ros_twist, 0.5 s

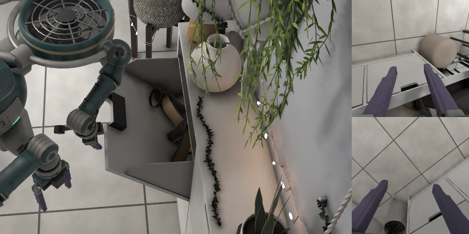R 292 -9 845, 0 0 -100, 0 100 0, 80. L 188 251 737, -15 38 -91, -70 61 37, 48. Camera 973 -413 2197, -35 49 -80, 78 63 4

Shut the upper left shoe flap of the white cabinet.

right_twist: {linear: {x: 0.000, y: 0.000, z: 0.000}, angular: {x: 0.00, y: 0.00, z: 0.00}}
right_gripper: {position: 0.080}
left_twist: {linear: {x: 0.060, y: 0.058, z: 0.090}, angular: {x: 0.12, y: -0.13, z: -0.01}}
left_gripper: {position: 0.048}
